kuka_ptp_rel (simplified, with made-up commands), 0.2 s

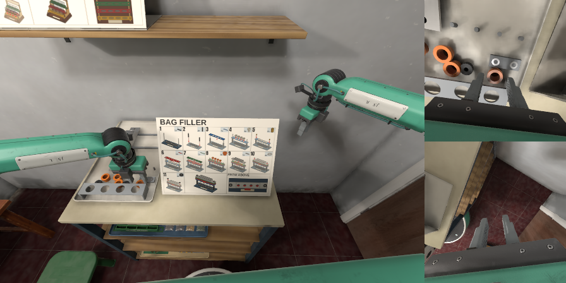R joints 89 61 -93 92 -91 86 -1, 616 -418 158, 1 0 -100, 53 -85 0, 27. L joints 88 52 -109 114 -100 72 58, 508 250 50, -1 0 -100, -9 -100 0, 43. Torso joints 655. Base. Camera 136 -7 627, 69 -6 -72, -8 -100 0

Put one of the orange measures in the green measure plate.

L: PTP_REL {A1 -1.22, A2 -0.49, A3 -0.29, A4 -0.87, A5 -0.99, A6 -0.94, A7 0.01}
